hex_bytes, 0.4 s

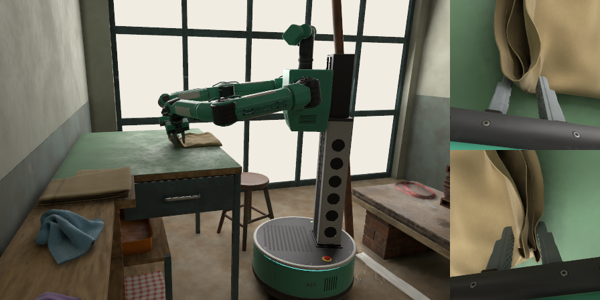R -288 387 1818, 24 93 -27, -95 16 -28, 30. L -233 386 1687, 5 93 37, 95 -16 28, 30. Base. Camera 1225, 0 25 97, 100 -1 0

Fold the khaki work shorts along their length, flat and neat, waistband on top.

8108987D16EB7F27A2BAC8077717DF8F980685EB97800800800
